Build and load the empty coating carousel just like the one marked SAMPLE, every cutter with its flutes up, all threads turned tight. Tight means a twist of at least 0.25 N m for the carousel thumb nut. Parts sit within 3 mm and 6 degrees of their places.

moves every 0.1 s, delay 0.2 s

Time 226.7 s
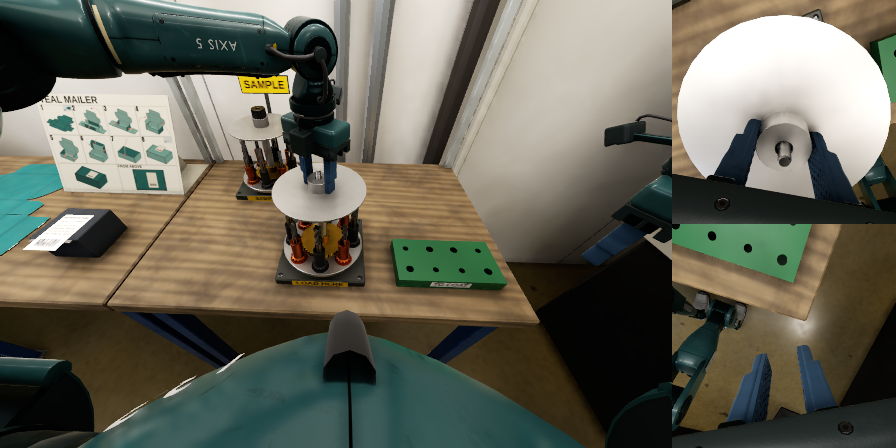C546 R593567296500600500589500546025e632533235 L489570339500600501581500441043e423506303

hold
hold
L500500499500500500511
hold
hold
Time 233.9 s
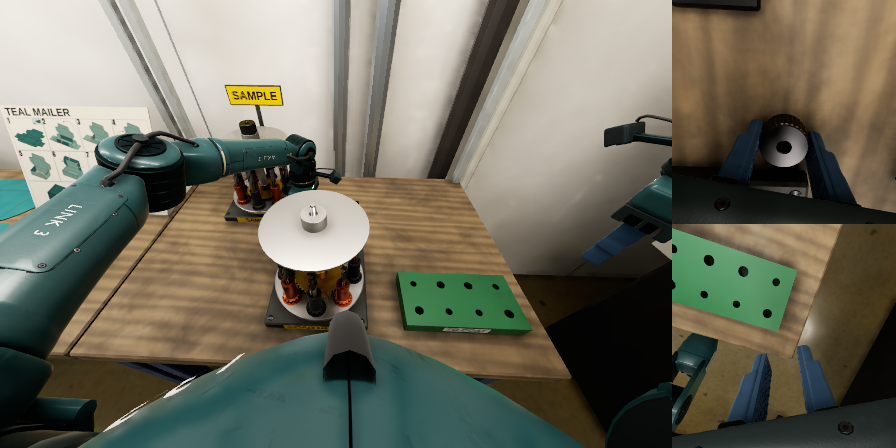C546 R593567296500600500589499546025e632533235 L477621370500600500477500403040e434543312

L500493499500498500500
L500481499500495500500
L501469497500486500500
L502461494500474500500
L503460491499466500500
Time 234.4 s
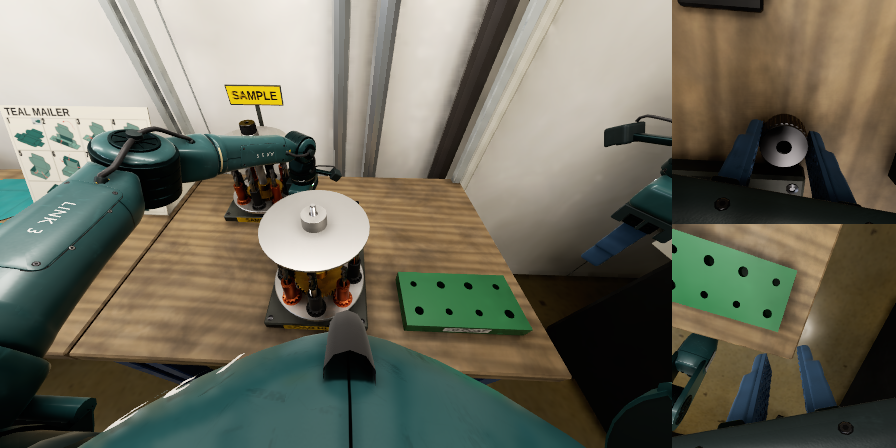C546 R593567296500600500589500546025e632533235 L477615369500600500483500401040e431538312

L503464489499464500500
L503468488500464500500
L504470487500464500500e494474495
L504471487499463500500
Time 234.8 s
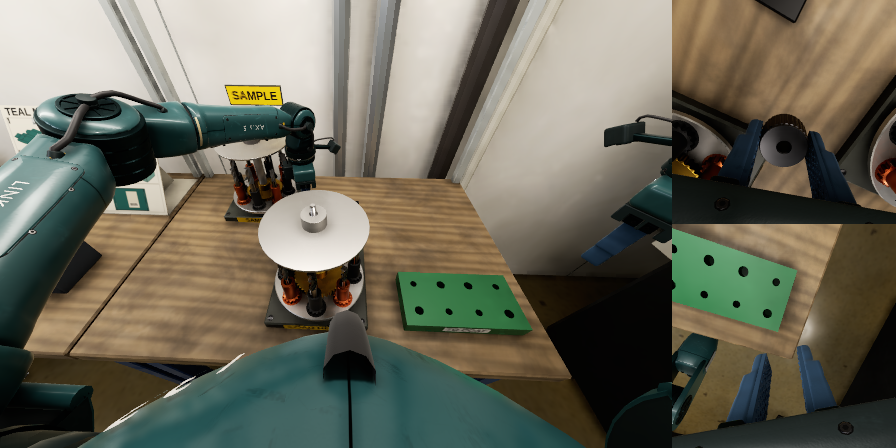C546 R593567296500600500589500546025e632533235 L478599365500600500534500406040e427527310

L504473487499463500500
L504474486500463500500
L504474486500463500500
L504475486499464500500
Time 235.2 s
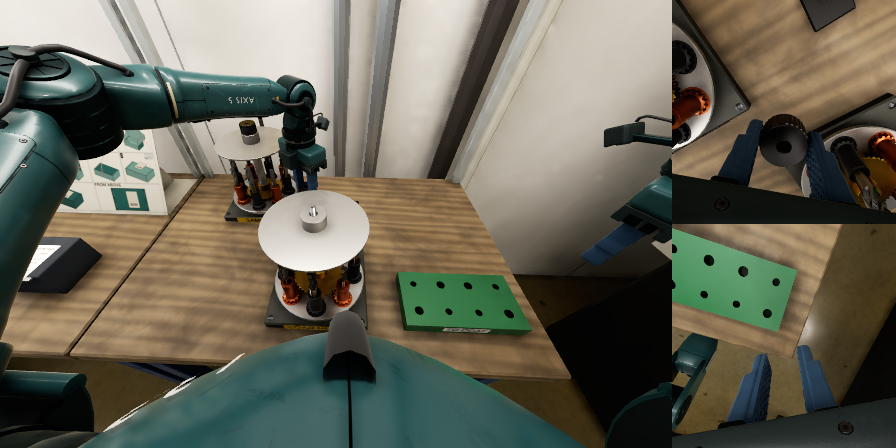C546 R593567296500600500589500546025e632533235 L480587359500600500579500439040e425517308

L504475485499464500500
L504475484500463500500
L505475484500463500500
L505475484499464500500e502477490
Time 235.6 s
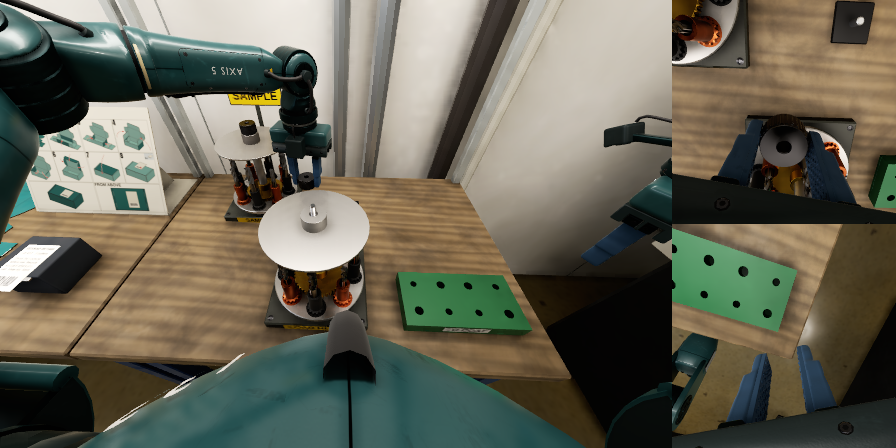C546 R593567296500600500589500546025e632533235 L481576353500600500600500491040e423509304

L505474483499463500500
L505474481499463501500
L506473480499464501500
L506473478500465500500
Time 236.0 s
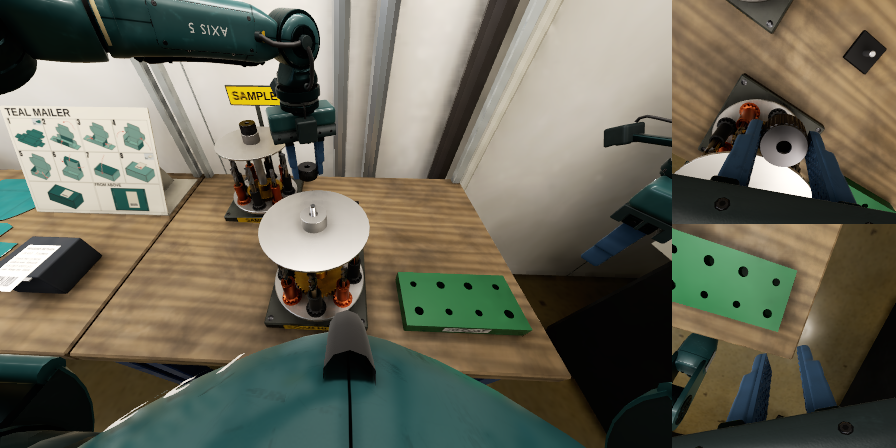C546 R593567296500600500589500546025e632534235 L483565345500600500589499546040e423499299

L507475476500466500500
L506485479499472500500
L504501486499482500500
L502508493500490500500
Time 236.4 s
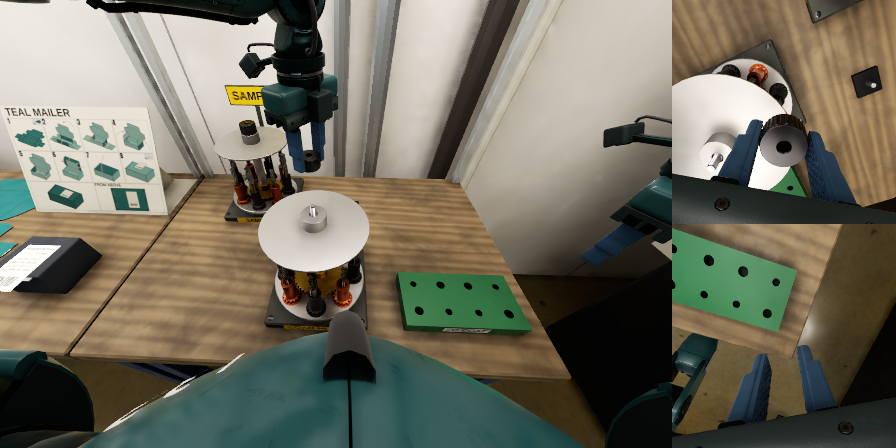C546 R593567296500600500589500546025e632534235 L486554335500600501554500584040e424490293

L501505497
hold
hold
hold
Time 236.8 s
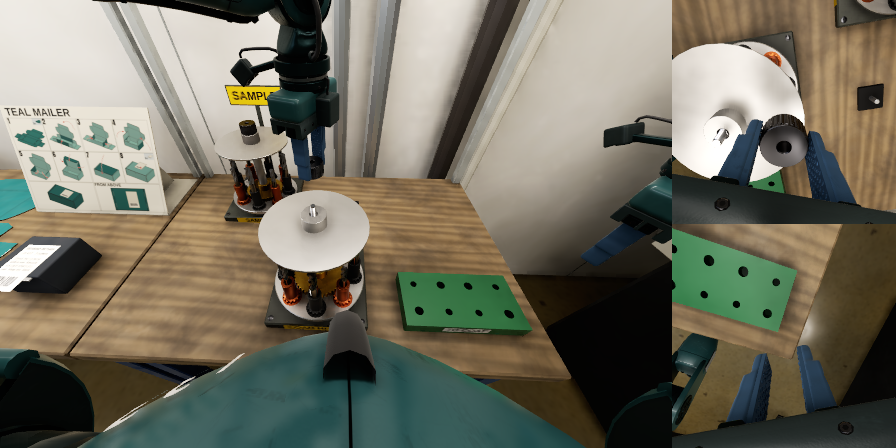C546 R593567296500600500589500546025e632534235 L487556332500600500542500591040e424489293

L500500492500489500500
L501500483500477500500e501487488
L501499479500470500500
L502500478500467500500
